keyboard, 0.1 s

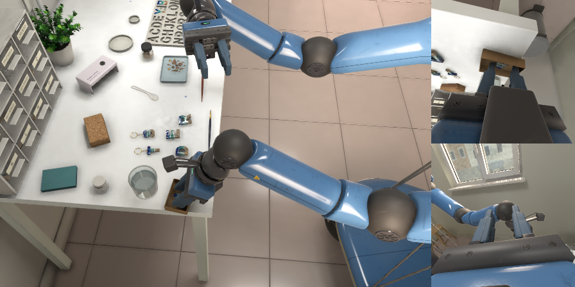R 4 511 535, 21 -1 -98, -98 -1 -21, 35. L -76 771 392, -50 87 1, -6 -2 -100, 31. Camera 798, 0 82 57, 100 -1 0

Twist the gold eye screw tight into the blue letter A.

L> d1 r8 j1
